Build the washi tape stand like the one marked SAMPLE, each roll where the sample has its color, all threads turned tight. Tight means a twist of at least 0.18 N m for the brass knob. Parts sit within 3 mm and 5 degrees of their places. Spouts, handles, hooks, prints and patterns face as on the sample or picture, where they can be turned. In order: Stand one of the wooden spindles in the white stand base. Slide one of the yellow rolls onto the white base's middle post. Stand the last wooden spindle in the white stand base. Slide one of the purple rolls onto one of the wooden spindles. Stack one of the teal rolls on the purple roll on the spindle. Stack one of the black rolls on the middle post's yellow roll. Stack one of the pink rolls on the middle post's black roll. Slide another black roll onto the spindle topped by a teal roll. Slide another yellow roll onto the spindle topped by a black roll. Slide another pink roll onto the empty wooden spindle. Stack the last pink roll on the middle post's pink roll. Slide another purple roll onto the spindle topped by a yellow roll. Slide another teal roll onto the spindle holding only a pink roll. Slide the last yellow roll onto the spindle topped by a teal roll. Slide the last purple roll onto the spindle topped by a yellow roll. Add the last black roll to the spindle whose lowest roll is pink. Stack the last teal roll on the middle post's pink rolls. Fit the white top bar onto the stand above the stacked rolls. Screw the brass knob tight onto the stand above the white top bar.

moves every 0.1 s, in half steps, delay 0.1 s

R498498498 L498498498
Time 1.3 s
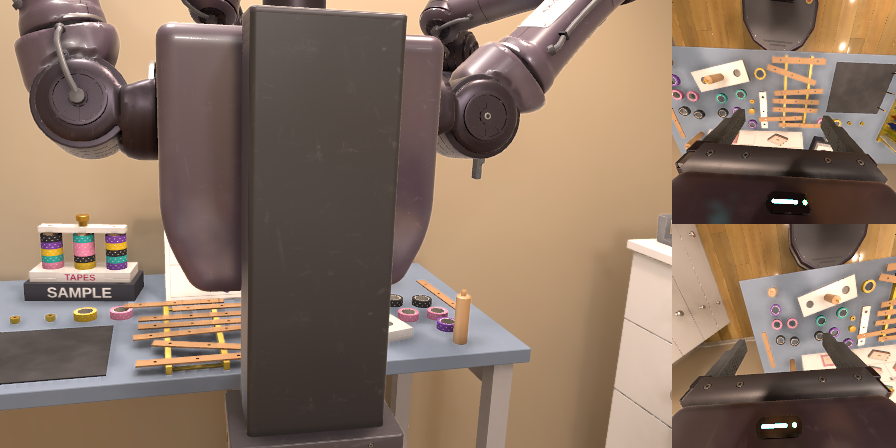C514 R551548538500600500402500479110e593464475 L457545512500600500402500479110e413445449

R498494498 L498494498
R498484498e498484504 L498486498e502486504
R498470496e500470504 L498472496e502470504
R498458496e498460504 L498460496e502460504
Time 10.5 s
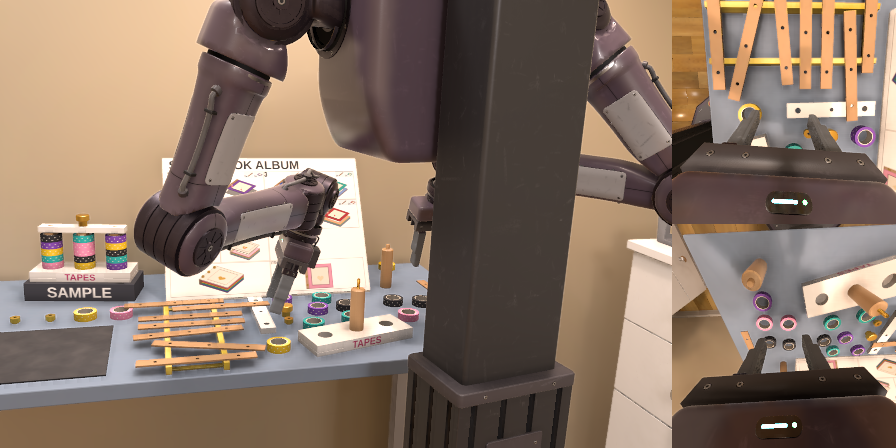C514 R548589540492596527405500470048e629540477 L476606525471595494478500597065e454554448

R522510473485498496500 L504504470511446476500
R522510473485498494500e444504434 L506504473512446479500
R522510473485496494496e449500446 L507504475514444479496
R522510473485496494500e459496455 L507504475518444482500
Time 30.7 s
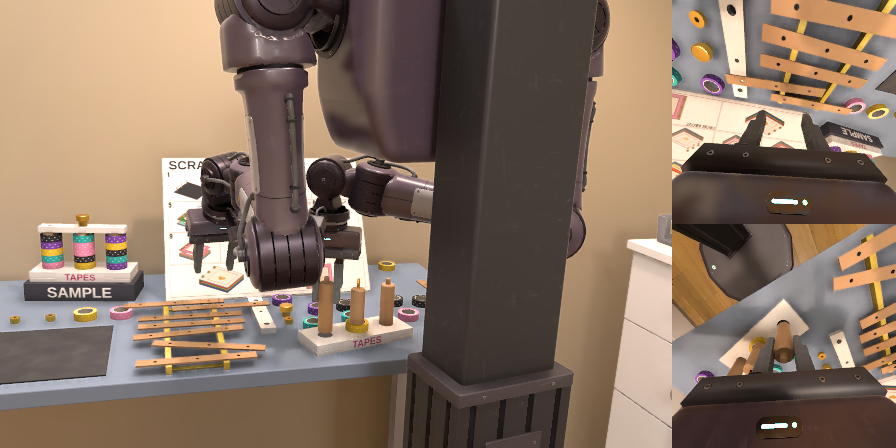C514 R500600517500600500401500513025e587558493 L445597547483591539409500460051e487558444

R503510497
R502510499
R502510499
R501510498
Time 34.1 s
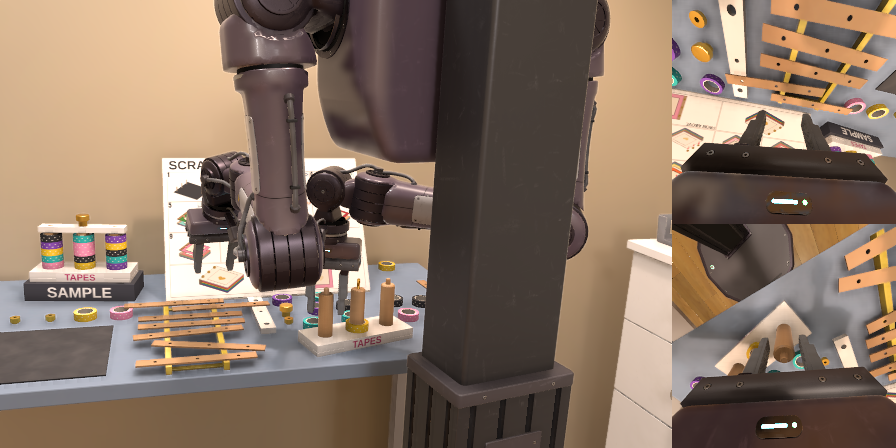C514 R500605517500600500401500513042e587558493 L445597547483591539409500460051e487558444

R502466501
R506440508502498501500
R515424519504496499500 L504498499
R528428539506494500500 L512500501500498500500
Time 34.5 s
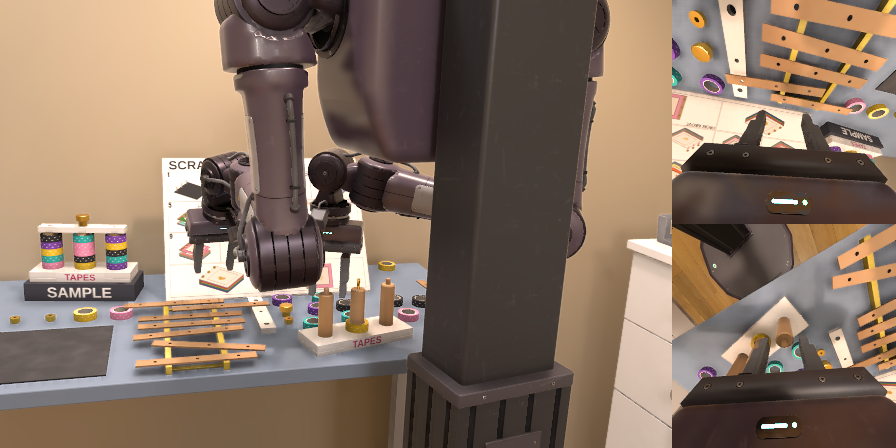C514 R501595518500600501401500512042e587558494 L445597547483591539409500459051e487558444

R541442562511492499500 L522504504498498499500
R551460577513490498500 L536508506496498499500
R555474584513488498500 L550510508496496499500
R557482585515488500500 L560512509494496498500
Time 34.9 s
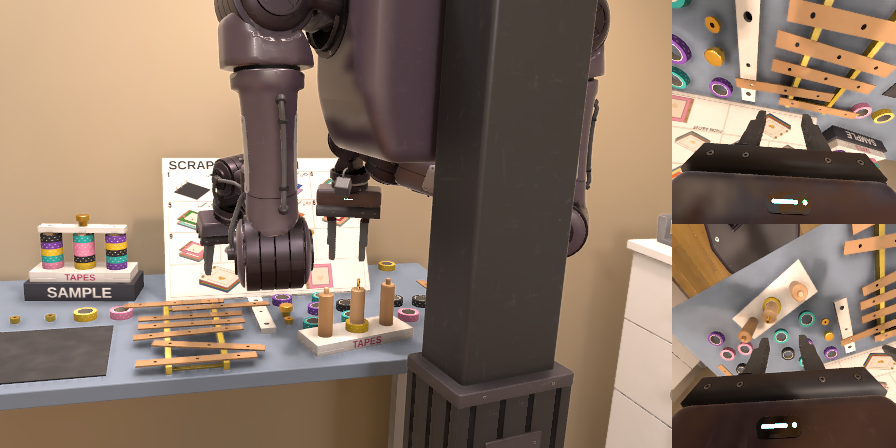C514 R510584533501600509400500506042e590558497 L451599549483591537409500458051e484558444

R557484585515488500500 L566514510495496496500
R555484584515486500500e518498495 L570516511495492496500
R555482584515488500500e512498493 L573516513493488496500
R555482584515488500500 L573516513493482496500
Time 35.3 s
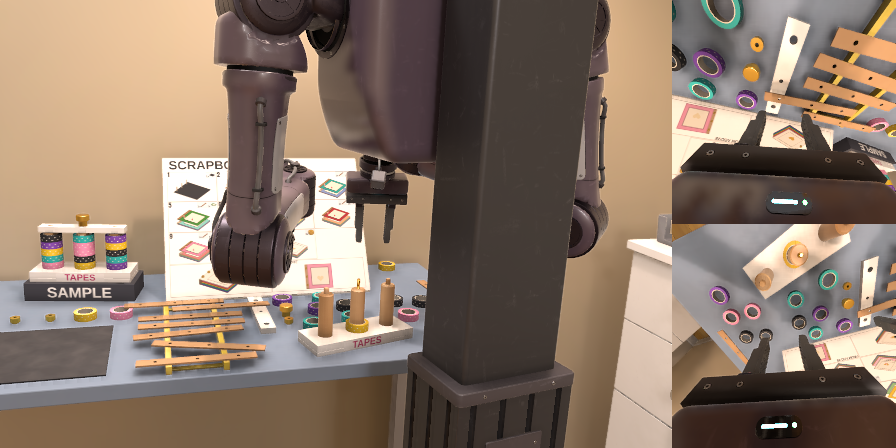C514 R523581552499598520400500495042e596557497 L466602552483593532412500453051e477558448

R554482586516488501500 L571516512493478496500
R553482586516488501500 L571516512493472494500
R553482584514488502500 L570514511495468495500
R554484582514488502500 L562512509495470495500
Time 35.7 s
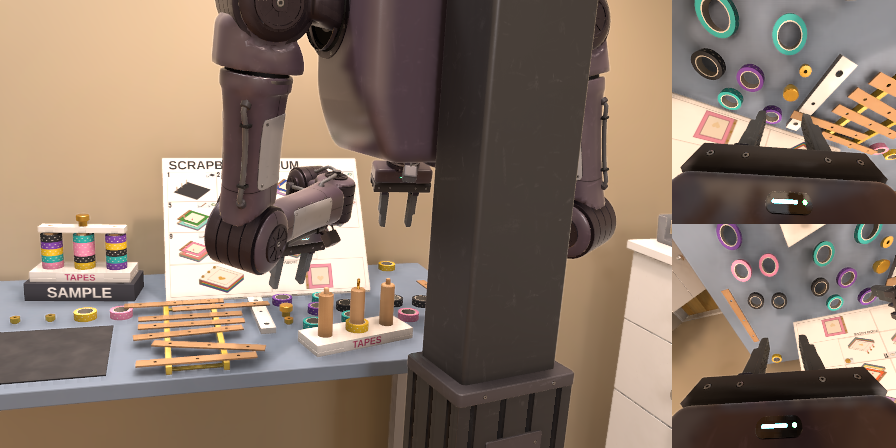C514 R535577572496595530401500486042e597557495 L482606555481595524423500437051e473557460

R552484579516488502500 L552510507497474497500
R543484568514490502500 L542508506497480497500
R533486553510492501500 L532506503499486498500
R521490535 L522504502499490498500
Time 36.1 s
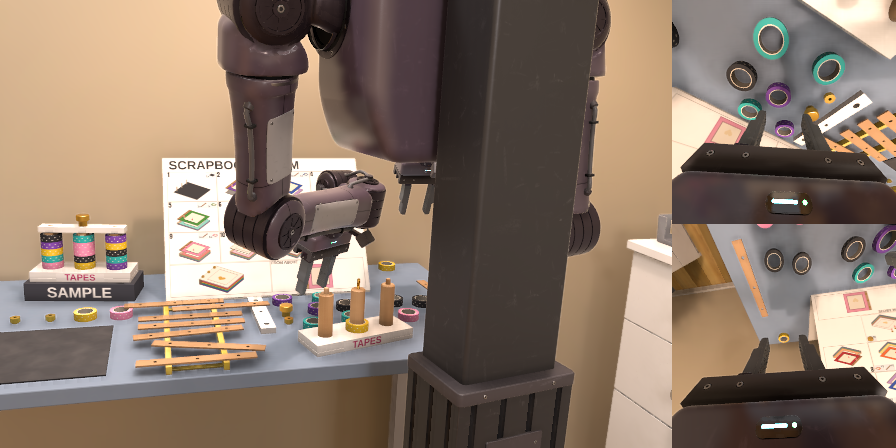C514 R546574589491592538403500478042e590558493 L493609557479596517436500423051e478555471

R513494520504498501500 L512502501499494498500e507498506
R506496510504498501500 L504498499
L501498496
hold
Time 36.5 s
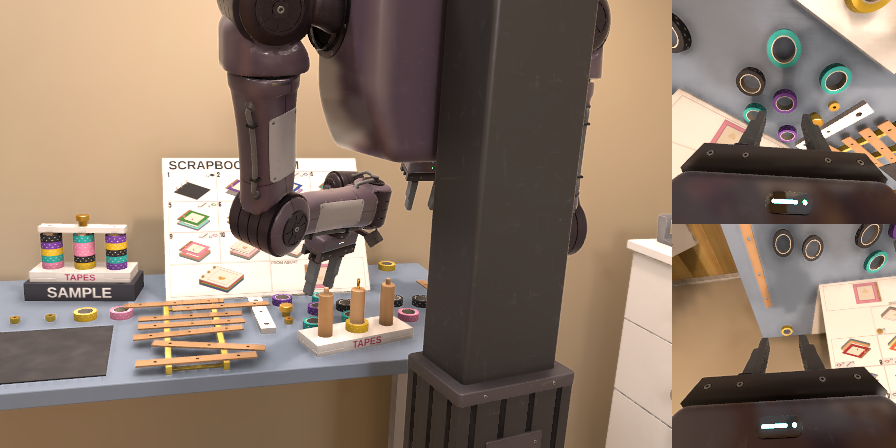C514 R548573593489591541403500475042e585558493 L495610558479597516439500421051e479554473

hold
hold
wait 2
L497498497
R497498497
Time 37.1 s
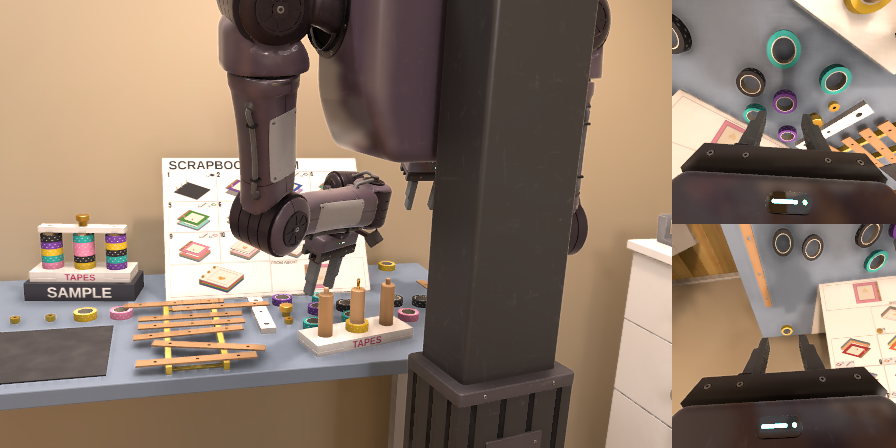C514 R548573593489591541403500475042e585558493 L496610557479597516438500421051e480554473

L499498498
hold
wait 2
Le494500498
hold
